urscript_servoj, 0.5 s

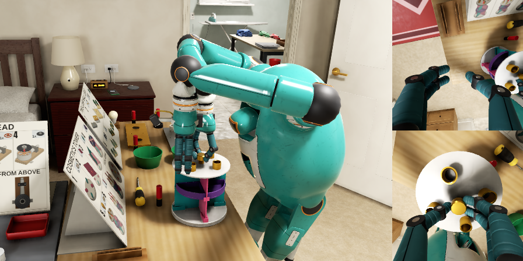R joints 129 14 -88 84 -64 76 -30, 346 164 1009, -1 1 -100, 52 -86 -1, 20, tips 0 -19 144, 12 18 146, -12 18 146. L joints 111 91 -82 96 -70 98 -74, 452 387 1101, 0 -1 -100, -23 -97 1, 29, tips 0 24 146, 12 -23 147, -12 -23 147. Torso joints 462. Base. Camera 627 1212 1524, -22 -90 -37, -97 23 3
servoj([2.2523, 0.2527, -1.5429, 1.4625, -1.1175, 1.3207, -0.5159]) # right
rq_move(215) # right
set_thumb([0.000, -0.019, 0.144]) # right
set_index([0.012, 0.018, 0.146]) # right
set_middle([-0.012, 0.018, 0.146]) # right
servoj([1.9409, 1.5956, -1.4264, 1.6740, -1.2301, 1.7020, -1.2903]) # left
rq_move(196) # left
set_thumb([0.000, 0.024, 0.146]) # left
set_index([0.012, -0.023, 0.147]) # left
set_middle([-0.012, -0.023, 0.147]) # left
set_torso([0.462])
set_base([0.000, 0.000, 0.0000])

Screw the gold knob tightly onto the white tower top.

servoj([2.3794, 0.2437, -1.6997, 1.4536, -0.9427, 1.1927, 0.5494]) # right
rq_move(245) # right
set_thumb([0.000, 0.007, 0.132]) # right
set_index([0.012, -0.003, 0.137]) # right
set_middle([-0.012, -0.003, 0.137]) # right
servoj([1.9407, 1.5970, -1.4264, 1.6743, -1.2300, 1.7017, -1.2914]) # left
set_base([0.000, 0.000, 0.0001])
